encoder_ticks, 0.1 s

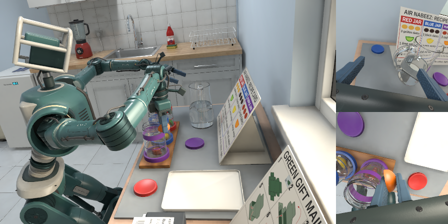R joints 108 51 -88 109 106 -102 55, 417 -216 181, 1 -1 -100, 8 -100 1, 18. L joints 109 65 -108 96 -62 20 -22, 619 253 217, 74 -56 -36, -60 -80 0, 110. Torso joints 263. Base. Camera 265 -1125 637, 17 90 -39, 96 -24 -12
3277,2627,1047,3284,3250,893,2670,18,3284,2784,815,3137,1344,2278,1800,110,263,0,0,2048

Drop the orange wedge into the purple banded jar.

3312,2564,1063,3294,3303,884,2834,15,3284,2784,815,3138,1344,2277,1800,110,263,0,0,2048
